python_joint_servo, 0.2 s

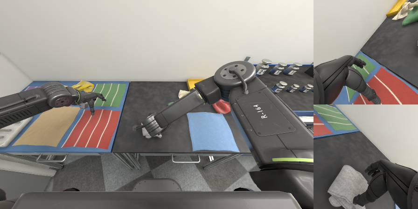R joints 95 8 -123 116 -137 77 -57, 426 26 870, 2 -1 -100, 100 0 2, 68, tips 12 -1 104, 18 80 106, 3 80 105, -11 80 102, -23 81 89. L joints 101 80 -112 120 66 -47 34, 480 312 962, 0 0 -100, -97 26 0, 81, tips 13 10 103, 20 -89 104, 5 -89 105, -8 -34 56, -17 -33 50. Torso joints 731. Base. Head 0 50. Camera 130 2 1397, 64 0 -77, 0 -100 0
right.servo_j([1.652, 0.145, -2.146, 2.021, -2.399, 1.339, -0.991])
right.gripper.move(0.068)
right.move_thumb(0.012, -0.001, 0.104)
right.move_index(0.018, 0.080, 0.106)
right.move_middle(0.003, 0.080, 0.105)
right.move_ring(-0.011, 0.080, 0.102)
right.move_little(-0.023, 0.081, 0.089)
left.servo_j([1.756, 1.402, -1.947, 2.095, 1.149, -0.818, 0.597])
left.gripper.move(0.081)
left.move_thumb(0.013, 0.010, 0.103)
left.move_index(0.020, -0.089, 0.104)
left.move_middle(0.005, -0.089, 0.105)
left.move_ring(-0.008, -0.034, 0.056)
left.move_little(-0.017, -0.033, 0.050)
torso.move(0.731)
base.move(0.000, 0.000, 0.000)
head.move(-0.001, 0.874)

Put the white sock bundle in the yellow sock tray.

right.servo_j([1.644, 0.105, -2.155, 1.995, -2.396, 1.337, -0.969])
right.move_thumb(0.013, 0.000, 0.104)
right.move_index(0.018, 0.079, 0.105)
right.move_middle(0.003, 0.079, 0.105)
right.move_ring(-0.011, 0.079, 0.102)
right.move_little(-0.023, 0.081, 0.090)
left.servo_j([1.747, 1.400, -1.947, 2.094, 1.141, -0.812, 0.603])
left.move_thumb(0.013, 0.011, 0.103)
torso.move(0.734)
head.move(0.001, 0.874)
